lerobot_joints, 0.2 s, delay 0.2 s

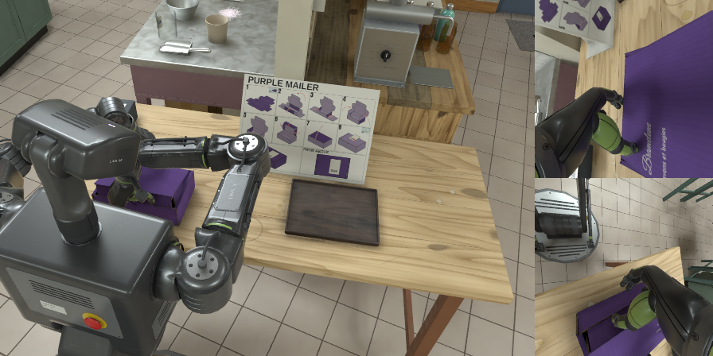R joints 95 0 -98 103 88 -70 -32, 342 101 82, 46 -25 -85, -54 69 -49, 55, tips 12 12 124, 24 81 125, 6 82 126, -10 40 66, -21 39 60. L joints 63 41 -57 103 62 -88 2, 501 184 87, -6 32 -95, -68 68 27, 79, tips 13 0 124, 23 -94 125, 6 -92 125, -9 -40 64, -22 -39 58. Torso joints 362. Base. Camera -393 -429 1051, 69 17 -70, 28 -96 5
{"right_j1.pos": 95.3, "right_j2.pos": 0.3, "right_j3.pos": -97.9, "right_j4.pos": 102.8, "right_j5.pos": 87.8, "right_j6.pos": -69.5, "right_j7.pos": -31.6, "right_grip.pos": 57, "right_thumb_x.pos": 12.2, "right_thumb_y.pos": 11.9, "right_thumb_z.pos": 124.1, "right_index_x.pos": 23.8, "right_index_y.pos": 81.5, "right_index_z.pos": 125.1, "right_middle_x.pos": 5.9, "right_middle_y.pos": 81.8, "right_middle_z.pos": 125.7, "right_ring_x.pos": -10.2, "right_ring_y.pos": 39.9, "right_ring_z.pos": 66.2, "right_little_x.pos": -21.4, "right_little_y.pos": 38.7, "right_little_z.pos": 59.7, "left_j1.pos": 63.2, "left_j2.pos": 41.2, "left_j3.pos": -56.7, "left_j4.pos": 103.2, "left_j5.pos": 61.7, "left_j6.pos": -87.8, "left_j7.pos": 1.8, "left_grip.pos": 82, "left_thumb_x.pos": 12.8, "left_thumb_y.pos": 0.4, "left_thumb_z.pos": 124.2, "left_index_x.pos": 22.5, "left_index_y.pos": -94.5, "left_index_z.pos": 125.4, "left_middle_x.pos": 6.4, "left_middle_y.pos": -92.5, "left_middle_z.pos": 125.4, "left_ring_x.pos": -9.5, "left_ring_y.pos": -40.4, "left_ring_z.pos": 64.3, "left_little_x.pos": -21.7, "left_little_y.pos": -38.9, "left_little_z.pos": 58.0, "t1.pos": 362.3, "forward.pos": 0.0, "left.pos": 0.0, "turn_left.pos": 0.0}

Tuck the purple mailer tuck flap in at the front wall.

{"right_j1.pos": 94.4, "right_j2.pos": 8.1, "right_j3.pos": -93.3, "right_j4.pos": 112.3, "right_j5.pos": 86.1, "right_j6.pos": -64.5, "right_j7.pos": -18.2, "right_grip.pos": 57, "right_thumb_x.pos": 13.8, "right_thumb_y.pos": 11.0, "right_thumb_z.pos": 124.0, "right_index_x.pos": 23.9, "right_index_y.pos": 80.9, "right_index_z.pos": 125.2, "right_middle_x.pos": 6.6, "right_middle_y.pos": 81.9, "right_middle_z.pos": 125.6, "right_ring_x.pos": -10.3, "right_ring_y.pos": 40.0, "right_ring_z.pos": 66.1, "right_little_x.pos": -21.4, "right_little_y.pos": 38.8, "right_little_z.pos": 60.0, "left_j1.pos": 58.4, "left_j2.pos": 45.6, "left_j3.pos": -54.3, "left_j4.pos": 107.4, "left_j5.pos": 60.8, "left_j6.pos": -80.3, "left_j7.pos": 2.1, "left_grip.pos": 80, "left_thumb_x.pos": 14.7, "left_thumb_y.pos": -1.3, "left_thumb_z.pos": 124.6, "left_index_x.pos": 23.5, "left_index_y.pos": -92.8, "left_index_z.pos": 125.7, "left_middle_x.pos": 6.4, "left_middle_y.pos": -92.7, "left_middle_z.pos": 125.4, "left_ring_x.pos": -9.5, "left_ring_y.pos": -40.5, "left_ring_z.pos": 63.8, "left_little_x.pos": -21.5, "left_little_y.pos": -38.9, "left_little_z.pos": 58.0, "t1.pos": 362.2, "forward.pos": 0.0, "left.pos": 0.1, "turn_left.pos": 0.0}
